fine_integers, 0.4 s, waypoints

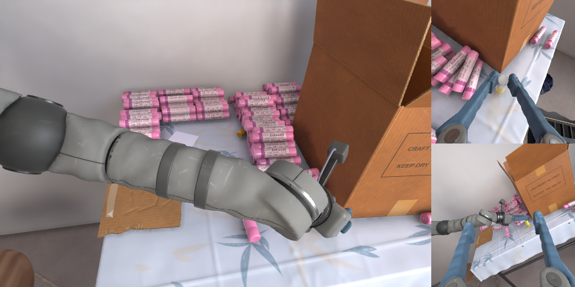R 487 -274 293, 57 82 -7, 75 -55 -36, 124. L 707 -33 83, 76 -10 -64, -12 -99 1, 21. Camera 311 -99 491, 53 57 -62, 75 -66 3
48690,-27430,29340,-17505,-5340,-13382,12400,70704,-3293,8320,27895,-1658,13072,2069

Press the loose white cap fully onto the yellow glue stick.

48693,-27431,29345,-17505,-5341,-13383,12400,70704,-3291,7720,27855,-1674,13217,1126
